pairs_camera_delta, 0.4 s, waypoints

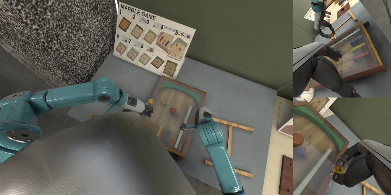R 241 106 737, -1 40 92, 42 -83 36, 19, tips 14 28 124, 23 62 125, 6 62 125. L -45 72 709, -1 39 92, -100 -7 2, 96, tips 15 12 123, 21 -106 124, 4 -106 125. Base. Camera 808, 1 -40 -92

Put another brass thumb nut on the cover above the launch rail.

R: position x=+1 y=+2 z=+4 rotation rx=+0.9 ry=+0.8 rz=-0.3 grip=-15 thumb thumb_x=+2 thumb_y=+17 thumb_z=-5 index index_x=-2 index_y=-11 index_z=-4 middle middle_x=+0 middle_y=-7 middle_z=-3 | L: position x=+0 y=+0 z=+0 | base forward=+0 left=+0 turn_left=+0.0
